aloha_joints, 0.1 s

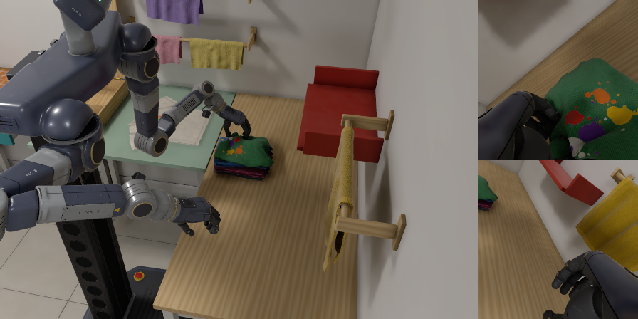R joints 92 103 -107 132 93 -23 -5, 358 -211 1113, 11 10 -99, 76 63 14, 30, tips 15 24 124, 21 69 125, 4 69 125, -13 70 122, -28 72 109. L joints 67 4 -2 92 39 -78 -67, 340 463 895, 10 0 -99, -99 0 -10, 41, tips 15 -19 124, 20 -77 125, 4 -71 126, -13 -68 122, -27 -71 109. Torso joints 718. Base. Camera 591 -945 1982, -13 75 -64, 99 17 0
[1.173, 0.066, -0.041, 1.614, 0.684, -1.360, -1.168, 0.42, 0.015, -0.019, 0.124, 0.020, -0.077, 0.125, 0.004, -0.071, 0.126, -0.013, -0.068, 0.122, -0.027, -0.071, 0.109, 1.612, 1.795, -1.873, 2.298, 1.618, -0.409, -0.094, 0.32, 0.015, 0.024, 0.124, 0.021, 0.069, 0.125, 0.004, 0.069, 0.125, -0.013, 0.070, 0.122, -0.028, 0.072, 0.109, 0.718, 0.000, 0.000, 0.000]

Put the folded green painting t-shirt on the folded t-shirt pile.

[1.173, 0.067, -0.041, 1.622, 0.683, -1.366, -1.162, 0.41, 0.015, -0.019, 0.124, 0.021, -0.076, 0.125, 0.004, -0.071, 0.126, -0.013, -0.068, 0.122, -0.027, -0.070, 0.109, 1.612, 1.795, -1.873, 2.298, 1.618, -0.409, -0.094, 0.32, 0.015, 0.025, 0.124, 0.021, 0.069, 0.126, 0.004, 0.070, 0.125, -0.013, 0.070, 0.122, -0.028, 0.072, 0.109, 0.718, 0.000, 0.000, 0.000]
